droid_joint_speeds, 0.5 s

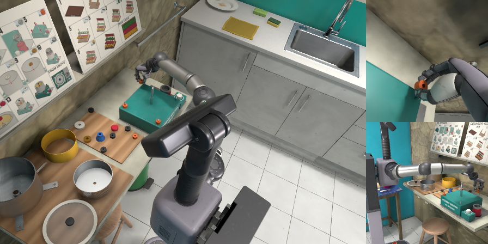R joints 115 55 51 51 -62 -48 -9, 621 -446 137, 1 0 -100, 100 -5 1, 15, tips 13 25 105, 21 50 106, 5 53 105, -8 35 49. Torso joints 754. Base. Camera -66 347 1020, 31 -60 -74, -79 -60 16

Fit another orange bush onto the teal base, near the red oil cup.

[-0.02, -0.01, 0.03, -0.12, 0.07, -0.05, -0.11, 1.00, 0.000, 0.000, 0.000, 0.000, 0.000, 0.000, 0.000, 0.000, 0.000, 0.000, 0.000, 0.000, 0.000, 0.000, 0.000, 0.000]
